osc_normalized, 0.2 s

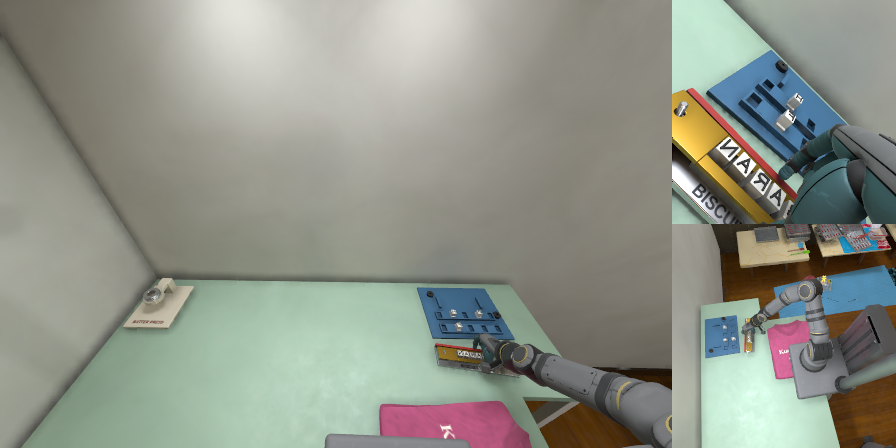R 394 -254 838, 1 3 -100, 100 -9 0, 30, tips 13 10 105, 12 68 105, 6 37 58. Base. Camera 27 161 1577, 81 3 -58, 3 -100 0

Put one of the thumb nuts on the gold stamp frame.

[0.000, 0.000, 0.000, 0.000, 0.000, 0.000, 0.24, 0.000, 0.000, 0.000, 0.000, 0.000, 0.000, 0.000, 0.004, 0.012, 0.000, 0.000, 0.000]
